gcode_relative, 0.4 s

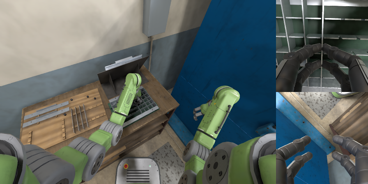R 385 -410 107, 0 0 -100, 22 97 0, 40, tips 18 -28 146, 18 28 147, -18 28 147, -18 -28 147. L 531 27 57, 1 -2 -100, -49 87 -2, 0, tips 19 5 145, 18 -6 146, -18 -6 146, -18 5 145. Base. Head 0 53. Camera 97 8 769, 60 0 -80, 0 -100 0

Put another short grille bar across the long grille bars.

T1 G91 G1 X0.0 Y0.0 Z0.0 A0.0 B0.0 C0.0 S40.1
T2 G91 G1 X-0.7 Y-0.8 Z-9.8
